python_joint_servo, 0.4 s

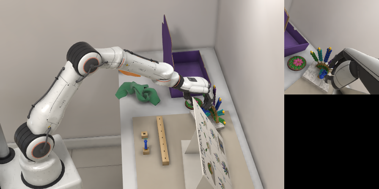R joints -9 37 92 -84 20 81, 829 70 136, 21 -12 -97, 97 -13 22, 23, tips 30 42 177, 30 97 178, 6 77 178, -18 78 173, -39 85 155. Torso joints 538. Base. Camera -25 -1166 1440, 32 70 -64, 90 -44 -3
arm.servo_j([-0.164, 0.645, 1.599, -1.458, 0.347, 1.416])
arm.gripper.move(0.023)
arm.move_thumb(0.030, 0.042, 0.177)
arm.move_index(0.030, 0.097, 0.178)
arm.move_middle(0.006, 0.077, 0.178)
arm.move_ring(-0.018, 0.078, 0.173)
arm.move_little(-0.039, 0.085, 0.155)
torso.move(0.538)
base.move(0.000, 0.000, 0.000)

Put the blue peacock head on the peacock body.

arm.servo_j([-0.216, 0.503, 1.708, -1.285, 0.463, 1.194])
arm.move_thumb(0.029, 0.042, 0.177)
arm.move_middle(0.006, 0.078, 0.178)
arm.move_ring(-0.018, 0.079, 0.173)
